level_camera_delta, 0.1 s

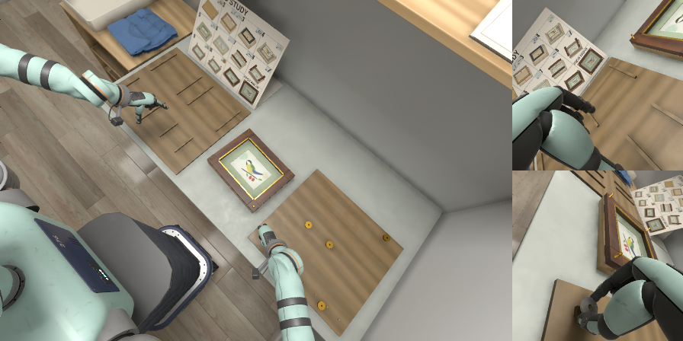R 93 835 76, 0 100 0, -28 0 96, 8, tips 13 26 104, 13 56 105, 5 37 54. L -284 711 457, 0 100 0, -80 0 -60, 60, tips 13 10 103, 13 -89 104, 5 -36 62. Base. Camera 871, 8 93 35, 100 -8 0

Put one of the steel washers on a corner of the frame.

R500490500500500500492t500502500i500498500m500500502 L500500500500500500501t501500500i500500500m500500500
